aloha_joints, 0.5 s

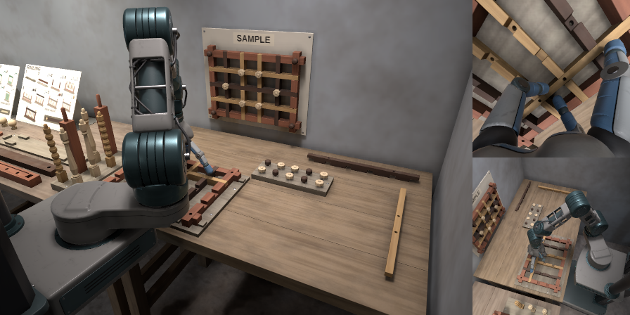R joints 56 -95 28 110 0 42 33, 442 102 852, 0 1 -100, 99 12 0, 16, tips 0 -18 156, 117 0 144, 0 17 156, -116 0 143. Torso joints 573. Base. Camera -240 -612 1410, 71 51 -48, 56 -82 -3
[0.973, -1.662, 0.485, 1.916, -0.006, 0.737, 0.575, 0.10, 0.000, -0.018, 0.156, 0.117, 0.000, 0.144, 0.000, 0.017, 0.156, -0.116, 0.000, 0.143, 0.573, 0.000, 0.000, 0.000]

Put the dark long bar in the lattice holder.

[1.022, -1.507, 0.497, 1.774, 0.043, 0.839, 0.334, 0.14, 0.000, -0.021, 0.157, 0.124, 0.000, 0.138, 0.000, 0.021, 0.158, -0.124, 0.000, 0.139, 0.571, 0.000, 0.000, 0.000]
